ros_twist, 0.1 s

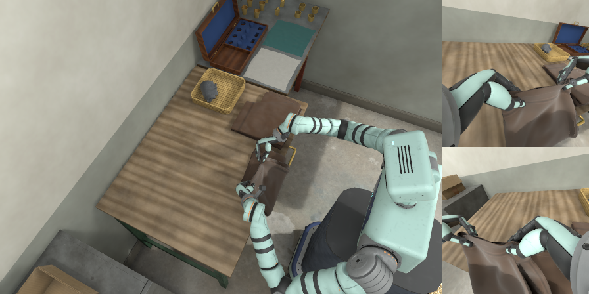R 539 -59 962, -13 78 -60, 98 1 -21, 0, tips 11 29 105, 18 40 105, 3 41 106. L 533 56 949, -12 -77 -63, -98 -1 20, 1, tips 11 -28 106, 18 -41 105, 5 -41 106. Base. Camera 349 544 2148, 27 -43 -86, -89 -45 -5

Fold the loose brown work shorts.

right_twist: {linear: {x: 0.000, y: 0.000, z: 0.000}, angular: {x: 0.00, y: 0.00, z: 0.00}}
right_gripper: {position: 0.000}
right_thumb: {thumb_x: 0.000, thumb_y: 0.000, thumb_z: 0.000}
right_index: {index_x: 0.000, index_y: 0.000, index_z: 0.000}
right_middle: {middle_x: 0.000, middle_y: 0.000, middle_z: 0.000}
left_twist: {linear: {x: 0.003, y: -0.002, z: -0.008}, angular: {x: 0.00, y: 0.00, z: 0.00}}
left_gripper: {position: 0.000}
left_thumb: {thumb_x: 0.000, thumb_y: 0.000, thumb_z: 0.000}
left_index: {index_x: 0.000, index_y: 0.000, index_z: 0.000}
left_middle: {middle_x: 0.000, middle_y: 0.000, middle_z: 0.000}
cmd_vel: {linear: {x: 0.000, y: 0.000}, angular: {z: 0.00}}
